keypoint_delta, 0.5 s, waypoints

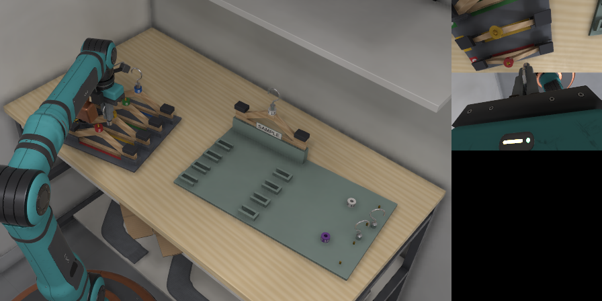R -325 1195 1381, 1 100 0, 88 -1 -48, 3. Camera 1376, 2 69 72, 100 -3 0

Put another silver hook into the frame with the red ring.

R457500529500500495495501506
